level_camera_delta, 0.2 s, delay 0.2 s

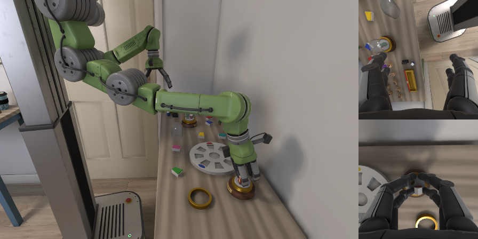R 223 407 447, 33 95 2, 8 0 -100, 2, tips 18 -10 146, 18 7 146, -18 15 146, -18 -15 146. L -117 259 971, 8 99 -11, -99 10 11, 126, tips 18 74 147, 18 -74 147, -18 -74 147, -18 74 147. Base. Camera 1321, 1 43 90, 100 -2 0

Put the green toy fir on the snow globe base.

R498474505502503500530t500487500i500517501m500509501r500491501 L500500500500500500500 B500500500
